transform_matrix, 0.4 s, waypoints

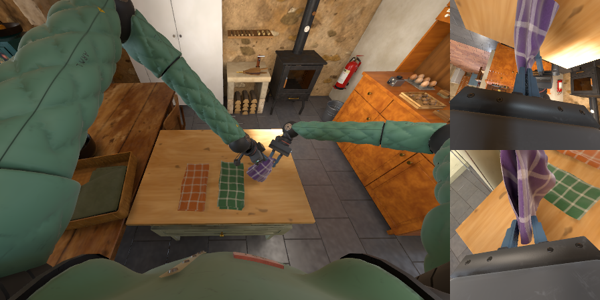R 621 -256 911, -57 46 -68, 63 77 0, 27. L 588 -196 1006, 17 -65 -74, 97 25 0, 3. Base. Head 0 50. Camera 143 -6 1608, 64 0 -77, 0 -100 0
right matrix: -0.525 0.634 -0.568 0.621 0.431 0.774 0.465 -0.256 0.734 0.000 -0.679 0.911; gripper: 0.027
left matrix: -0.186 0.968 0.171 0.588 0.717 0.252 -0.649 -0.196 -0.671 0.002 -0.741 1.006; gripper: 0.003
base: 0.000 0.000 0.000
head: -0.002 0.872

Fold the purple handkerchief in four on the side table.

right matrix: -0.530 0.634 -0.564 0.621 0.432 0.774 0.463 -0.256 0.729 0.002 -0.684 0.911; gripper: 0.023
left matrix: -0.185 0.968 0.171 0.587 0.717 0.252 -0.650 -0.196 -0.672 0.002 -0.741 1.006; gripper: 0.005
